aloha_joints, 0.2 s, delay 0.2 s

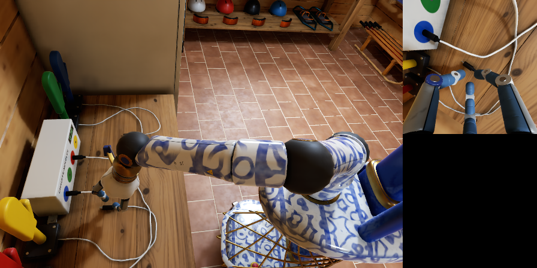R joints -45 56 -54 79 -124 -52 -28, 669 146 924, 30 5 -95, -94 -15 -30, 20, tips 0 -18 146, 15 9 146, -15 9 146. Torso joints 531. Base. Camera 486 431 1608, -5 -63 -77, -99 -8 13
[-0.784, 0.981, -0.948, 1.386, -2.171, -0.909, -0.488, 0.14, 0.000, -0.018, 0.146, 0.015, 0.009, 0.146, -0.015, 0.009, 0.146, 0.531, 0.000, 0.000, 0.000]

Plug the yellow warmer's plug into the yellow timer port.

[-0.758, 1.017, -0.945, 1.321, -2.185, -0.960, -0.454, 0.16, 0.000, -0.019, 0.147, 0.016, 0.010, 0.147, -0.017, 0.010, 0.147, 0.531, 0.000, 0.000, 0.000]
